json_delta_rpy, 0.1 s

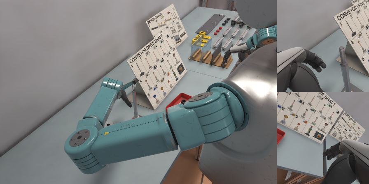R 404 -338 213, 0 0 -100, 100 0 0, 96, tips 15 -12 123, 21 106 124, 4 106 125. L 532 211 187, 1 -42 -91, -100 -1 0, 67, tips 15 -6 125, 24 -88 126, 6 -89 126. Base. Camera -194 554 844, 69 -39 -61, -54 -84 -6

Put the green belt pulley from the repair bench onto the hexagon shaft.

{"left": {"position": {"x": 4.9, "y": 9.6, "z": -22.0}, "rotation": {"roll": -0.1, "pitch": 0.0, "yaw": 1.8}}}
